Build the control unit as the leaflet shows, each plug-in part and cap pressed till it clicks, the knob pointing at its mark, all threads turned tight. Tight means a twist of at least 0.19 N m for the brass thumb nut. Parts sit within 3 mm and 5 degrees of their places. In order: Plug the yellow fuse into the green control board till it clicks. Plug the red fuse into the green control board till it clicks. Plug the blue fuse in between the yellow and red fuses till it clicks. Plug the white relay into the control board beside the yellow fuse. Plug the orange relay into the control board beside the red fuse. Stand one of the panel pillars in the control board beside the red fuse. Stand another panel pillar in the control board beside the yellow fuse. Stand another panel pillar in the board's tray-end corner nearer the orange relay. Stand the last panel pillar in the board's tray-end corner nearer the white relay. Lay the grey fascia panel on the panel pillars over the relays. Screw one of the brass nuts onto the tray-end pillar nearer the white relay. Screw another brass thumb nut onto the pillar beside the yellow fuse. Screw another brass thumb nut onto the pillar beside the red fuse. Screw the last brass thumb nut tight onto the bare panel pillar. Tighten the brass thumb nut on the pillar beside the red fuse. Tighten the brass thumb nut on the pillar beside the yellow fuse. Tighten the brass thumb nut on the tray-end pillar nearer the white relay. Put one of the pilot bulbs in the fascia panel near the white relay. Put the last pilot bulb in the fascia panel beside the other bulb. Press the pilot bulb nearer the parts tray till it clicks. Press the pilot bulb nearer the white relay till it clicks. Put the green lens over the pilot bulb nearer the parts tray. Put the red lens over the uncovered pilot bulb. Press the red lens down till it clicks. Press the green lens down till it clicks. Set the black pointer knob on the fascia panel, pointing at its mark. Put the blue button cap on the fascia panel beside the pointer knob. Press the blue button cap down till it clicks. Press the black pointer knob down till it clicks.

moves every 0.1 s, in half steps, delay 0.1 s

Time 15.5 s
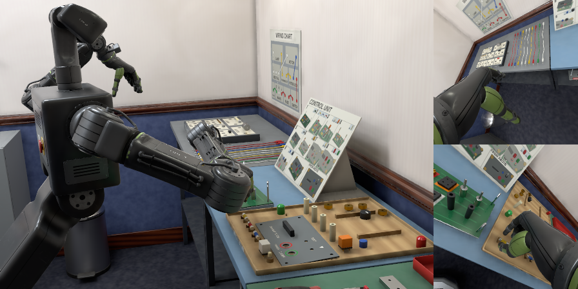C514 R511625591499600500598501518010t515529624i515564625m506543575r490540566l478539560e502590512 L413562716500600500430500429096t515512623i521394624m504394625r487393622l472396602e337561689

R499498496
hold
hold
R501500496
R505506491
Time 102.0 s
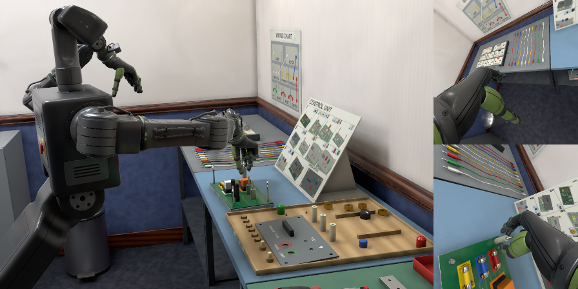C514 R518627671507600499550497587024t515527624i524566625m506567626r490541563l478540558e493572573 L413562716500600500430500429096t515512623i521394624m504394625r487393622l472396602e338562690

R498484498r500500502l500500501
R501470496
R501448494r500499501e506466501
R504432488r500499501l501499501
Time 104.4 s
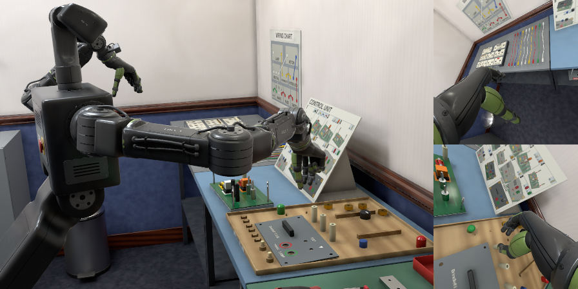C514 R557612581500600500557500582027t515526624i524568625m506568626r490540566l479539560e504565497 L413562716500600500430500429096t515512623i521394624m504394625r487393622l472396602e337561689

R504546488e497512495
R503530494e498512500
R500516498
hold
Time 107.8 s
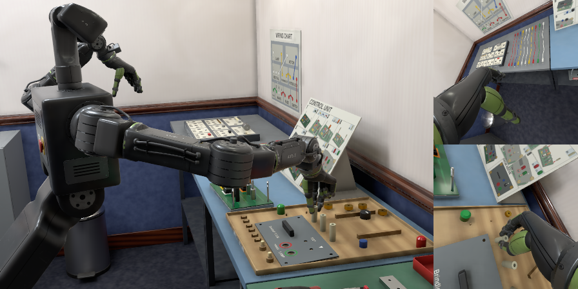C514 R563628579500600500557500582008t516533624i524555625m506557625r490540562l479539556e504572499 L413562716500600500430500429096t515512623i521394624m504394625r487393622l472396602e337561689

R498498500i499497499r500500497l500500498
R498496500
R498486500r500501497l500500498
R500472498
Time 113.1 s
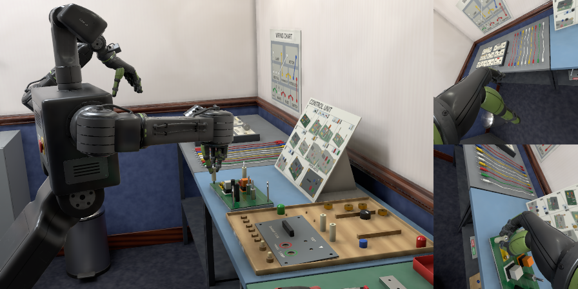C514 R491624663503600495550503586008t515533625i524555625m506556625r490543557l478541551e497568569 L413562716500600500430500429096t515512623i521394624m504394625r487393622l472396602e337561689

R498510498t500502499m500499499e496518501
Rt500499500i500501500m500501500
Rt500497500i500504500m500503500
Rt500495500i500506500m500505500
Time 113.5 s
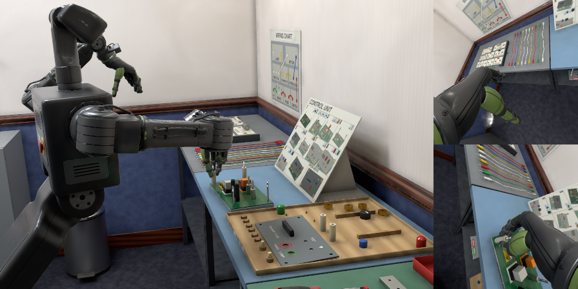C514 R490627663503600496550502587010t515532624i524556625m506557625r490543557l478541551e496572569 L413562716500600500430500429096t515512623i521394624m504394625r487393622l472396602e337561689

Rt500493500i500509500m500510500r500499502l500499501
Rt500497500m500508500r500498506l500498505
Rm500505500l500499504
Ri500502501r500499503
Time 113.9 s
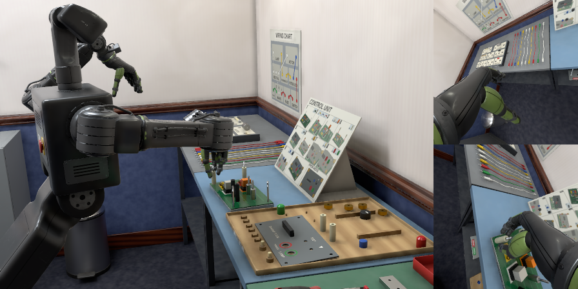C514 R490627663503600496550502587024t514526624i524565625m506566625r490541560l478540554e496572569 L413562716500600500430500429096t515512623i521394624m504394625r487393622l472396602e337561689

Rr500500502l501500502
Rr500500502
Rl500500502
Rr500500502l500500502
R500494498r500500502
R500484498l500500502
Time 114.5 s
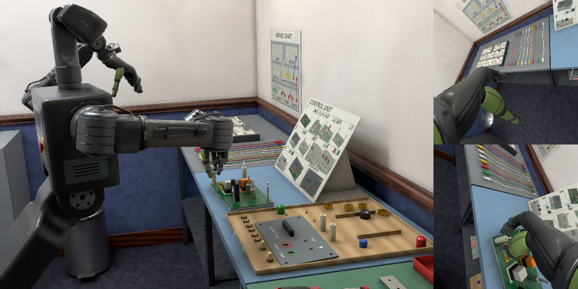C514 R490627663503600496550502587025t514527624i524566626m506567625r490541565l478539558e496572569 L413562716500600500430500429096t515512623i521394624m504394625r487393622l472396602e337561689

R500470498
R501450496
R504434488
R516428472
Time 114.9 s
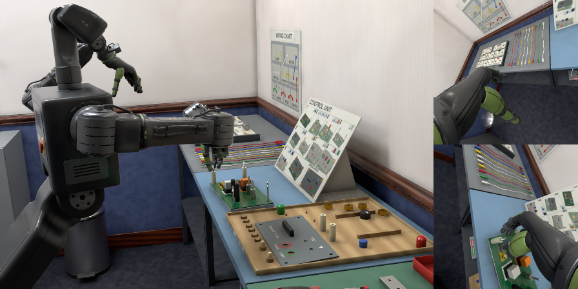C514 R491619663503600496550502587025t514527624i524566626m506567625r490541566l478539559e497569568 L413562716500600500430500429096t515512623i521394624m504394625r487393622l472396602e337561689

R529438454t501499500i500502500m501501500
R546458434500502500500
R557478420e536486423
R560492412500502502500e533494414
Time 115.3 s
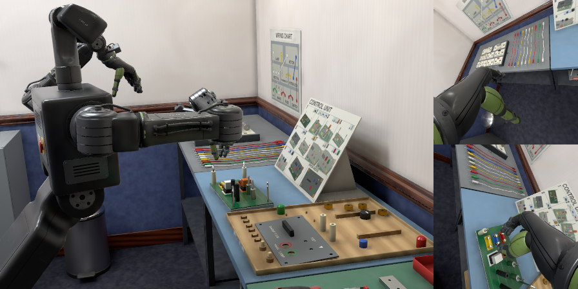C514 R498608652503600496551502586027t515526624i524568626m507568625r490541566l478540560e502563559 L413562716500600500430500429096t515512623i521394624m504394625r487393622l472396602e337561689

R560498410502502502500e528502411
R560500410502502502500e522502410
R562498410
R562498410500502502500
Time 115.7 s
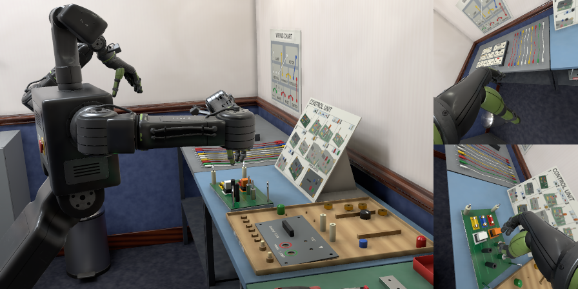C514 R512608633502600497552501585027t515526624i524568626m507568625r490541566l478540560e509563539 L413562716500600500430499429096t515512623i521394624m504394625r487393622l472396602e337561689

R560498410
R562498408500502500500
R562498410502502500500e493498414
R562500410502504502500e488498417
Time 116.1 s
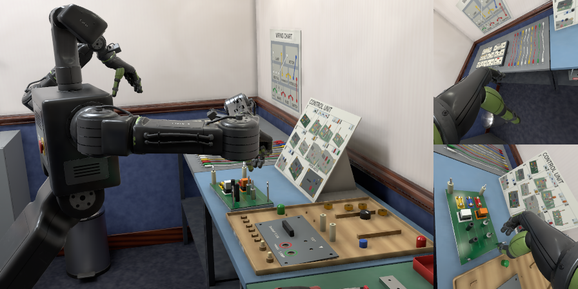C514 R526607614502600498553501585027t515526624i524568626m507568625r490541566l478540560e510564520 L413562716500600500430500429096t515512623i521394624m504394625r487393622l472396602e337561689

R560498410e485498425
R560498410e482502431
R562498410502502502500e480500434
R562500410e479500440
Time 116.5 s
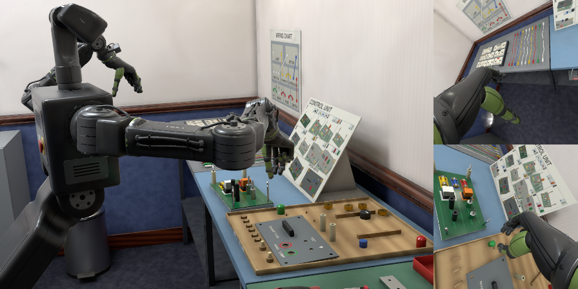C514 R539607595501600498554501584027t515526624i524568626m507568625r490541566l478540560e506564503 L413562716500600500430500429096t515512623i521394624m504394625r487393622l472396602e337561689

R562498410e480498448
R562500410500502500500e479500452
R560500414502504500500e482498461
R552516423
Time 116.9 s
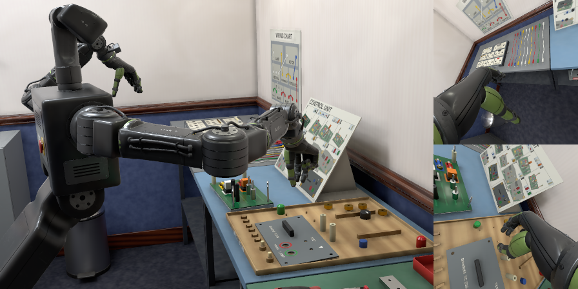C514 R553608576500600499556500583027t515526624i524568626m507568625r490541566l478540560e502563491 L413562716500600500430500429096t515512623i521394624m504394625r487393622l472396602e337561689

R544528436
R529546456500500502500
R516552474
R506546489
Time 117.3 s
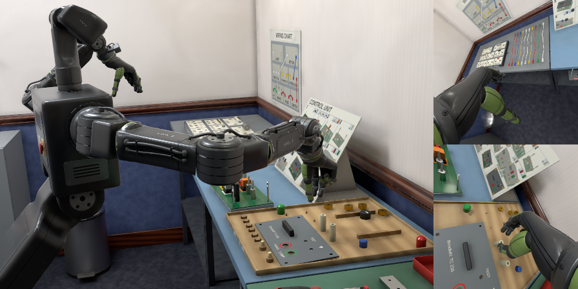C514 R561615564499600500557501582027t515526624i524568626m507568625r490541566l478540560e499566486 L413562716500600500430500429096t515512623i521394624m504394625r487393622l472396602e337561689

R503532496
R500516500
R498504500
hold
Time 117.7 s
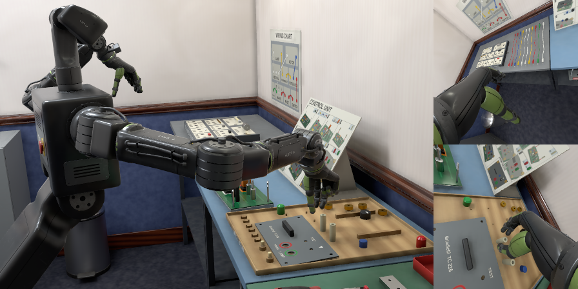C514 R562621563499600500557501582027t515526624i524568626m507568625r490541566l478540560e499569487 L413562716500600500430500429096t515512623i521394624m504394625r487393622l472396602e337561689

hold
R506498499
R514502498
R521508497
R523516497
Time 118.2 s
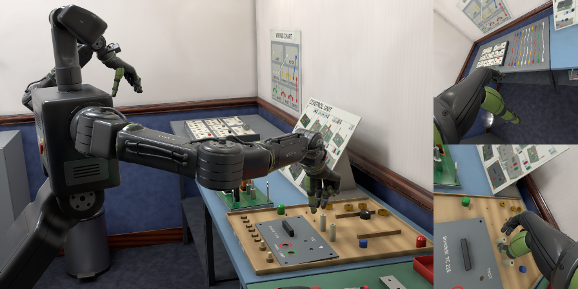C514 R563621563499600500557501582027t515526624i524568626m507568625r490541566l478540560e499569487 L413562716500600500430500429096t515512623i521394624m504394625r487393622l472396602e337561689

R514522498
R504524499
R500520498
R498516498
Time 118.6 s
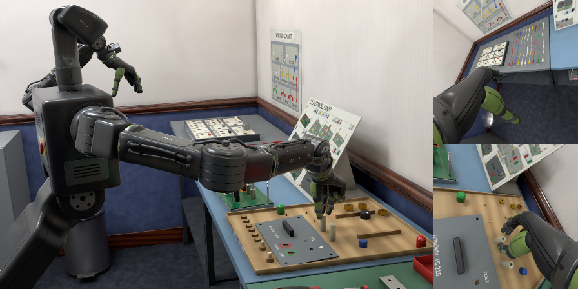C514 R566626563499600500557501582027t515526624i524568626m507568625r490541566l478540560e500571490 L413562716500600500430500429096t515512623i521394624m504394625r487393622l472396602e337561689

R498510500
hold
hold
Rt500506500i500494500m500495500
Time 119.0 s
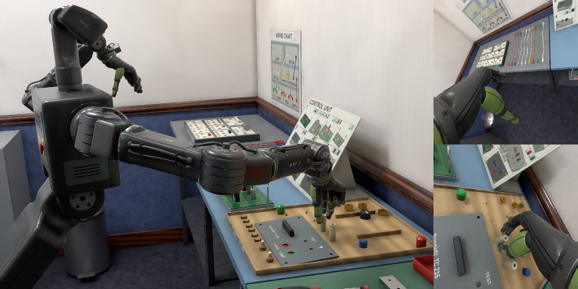C514 R566629563499600500557501582027t515526624i524568626m507568625r490541566l478540560e500572490 L413562716500600500430500429096t515512623i521394624m504394625r487393622l472396602e337561689

hold
Ri500493500
Rt500505500i500493500m500495500
Rt500504500i500494500m500495500
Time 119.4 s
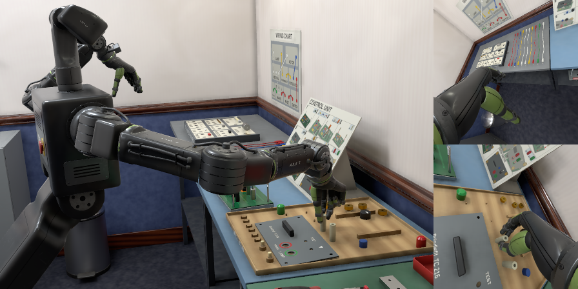C514 R566629563499600500557501582016t515532625i524561626m507563625r490541566l478540560e500572490 L413562716500600500430500429096t515512623i521394624m504394625r487393622l472396602e337561689

Rt500505500i500493499m500495500
Rt499500500i500493499m500498500
Rt500503499i499498499
Rt500508497i499498499m499497498r500500499l501500499
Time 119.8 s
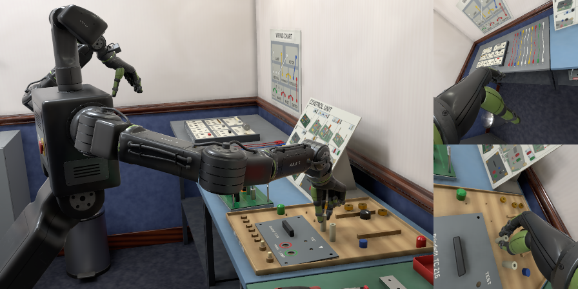C514 R566628563499600500557501582009t515533625i524554626m507559626r490541566l478540560e500572490 L413562716500600500430500429096t515512623i521394624m504394625r487393622l472396602e337561689

Rt502513496i499498499m499495498r500500497l501500497
Rt501509497m499496498
Rm500495498r500500497
Rt500507498r500500497l500500498
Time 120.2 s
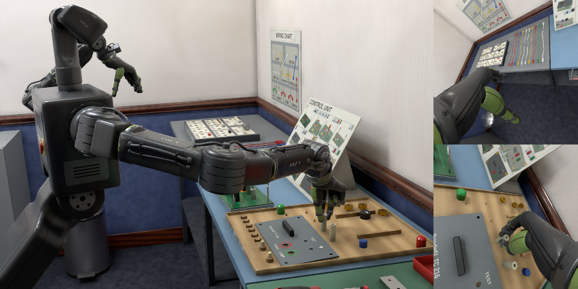C514 R566629563499600500557501582006t516536624i524555625m506560625r490541563l479540557e500572490 L413562716500600500430500429096t515512623i521394624m504394625r487393622l472396602e337561689

Ri499497499l501500498
Rr500500497l501501498
R498496498t500508498m500494498r500500497l500501498
R498486498i499497499l500500498
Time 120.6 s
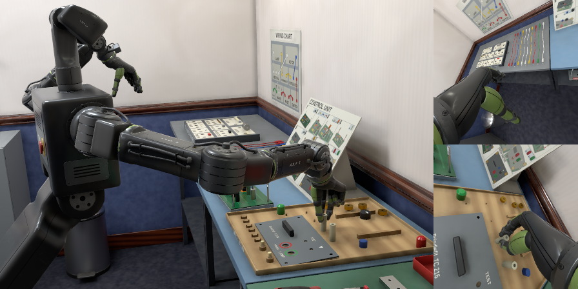C514 R566629563499600500557501582007t516535624i524555625m506560625r490541560l479540555e500572490 L413562716500600500430500429096t515512623i521394624m504394625r487393622l472396602e337561689

R500474500t500509497r500501497l500500498
R497456504t500510497i499496498m499493497l500501498
R490444513e502474498
R474446537500498498500i499496499r499501499l500501499e504474503
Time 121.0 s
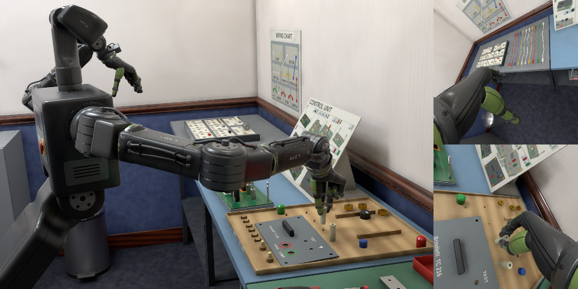C514 R566622563499600500557500582006t515536624i524554625m506559626r491541557l479541552e500570490 L413562716500600500430500429096t515512623i521394624m504394625r487393622l472396602e337561689

R458460560502498498500e506486511
R448472575502496498500t500510497r499501499e509490518
R448478577502496498500r500501499
R446480579502496498500t500511497m500493497
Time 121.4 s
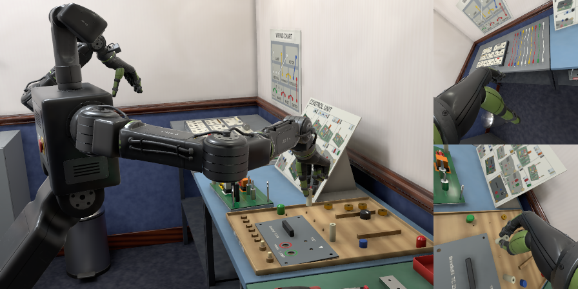C514 R557614577501600501555498584006t515536624i523554625m506559625r490542556l478542551e502566492 L413562716500600500430500429096t515512623i521394624m504394625r487393622l472396602e337561689

R446480579502496498500
R446480579502496498500
R446480579503496496500
R446480577503496496500
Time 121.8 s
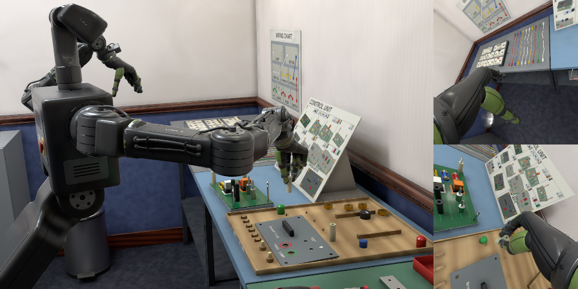C514 R545610594502600503552497585006t515536624i523554626m506559625r490543556l478542551e505566499 L413562716500600500430500429096t515512623i521394624m504394625r487393622l472396602e337561689

R448480577502496498500e515488551
R451486569502496498500
R459494558
R475508533502498498500
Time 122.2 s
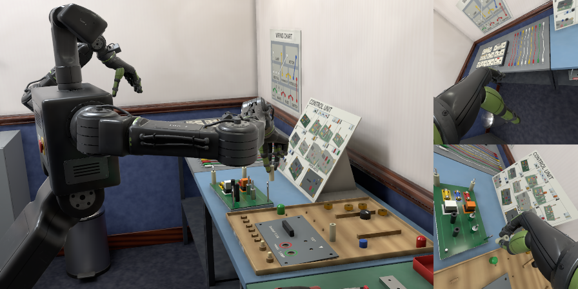C514 R534607611504600504550495587006t515536624i523554626m506559625r490543556l478542551e508564511 L413562716500600500430500429096t515512623i521394624m504394625r487393622l472396602e337561689

R490516511
R498512498
hold
hold
